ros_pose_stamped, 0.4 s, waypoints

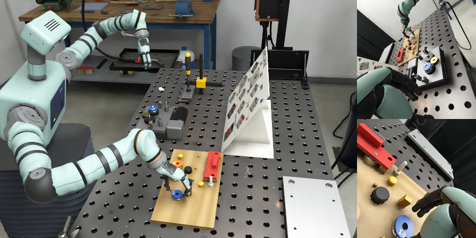R 599 -382 44, 0 0 -100, 92 -40 0, 47, tips 12 9 105, 18 69 106, 4 69 105. L 467 247 193, 0 0 -100, -36 93 0, 35, tips 13 -16 104, 18 -63 105, 3 -63 105. Camera 640 -1135 814, -2 83 -55, 100 -1 -5
right_pose: {position: {x: 0.5993, y: -0.3822, z: 0.0441}, orientation: {x: -0.836, y: -0.549, z: -0.002, w: 0.001}}
right_gripper: {position: 0.0470}
right_thumb: {thumb_x: 0.0125, thumb_y: 0.0094, thumb_z: 0.1048}
right_index: {index_x: 0.0176, index_y: 0.0691, index_z: 0.1057}
right_middle: {middle_x: 0.0039, middle_y: 0.0690, middle_z: 0.1053}
left_pose: {position: {x: 0.4674, y: 0.2471, z: 0.1929}, orientation: {x: 0.185, y: -0.983, z: 0.001, w: 0.001}}
left_gripper: {position: 0.0347}
left_thumb: {thumb_x: 0.0129, thumb_y: -0.0158, thumb_z: 0.1044}
left_index: {index_x: 0.0177, index_y: -0.0628, index_z: 0.1051}
left_middle: {middle_x: 0.0035, middle_y: -0.0633, middle_z: 0.1052}

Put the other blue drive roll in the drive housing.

right_pose: {position: {x: 0.5993, y: -0.3821, z: 0.0261}, orientation: {x: -0.833, y: -0.553, z: 0.003, w: -0.002}}
right_gripper: {position: 0.0473}
right_thumb: {thumb_x: 0.0123, thumb_y: 0.0096, thumb_z: 0.1049}
right_index: {index_x: 0.0176, index_y: 0.0693, index_z: 0.1058}
left_pose: {position: {x: 0.4672, y: 0.2484, z: 0.1926}, orientation: {x: 0.185, y: -0.983, z: 0.002, w: 0.001}}
left_gripper: {position: 0.0358}
left_thumb: {thumb_x: 0.0130, thumb_y: -0.0155, thumb_z: 0.1045}
left_index: {index_x: 0.0177, index_y: -0.0630, index_z: 0.1045}
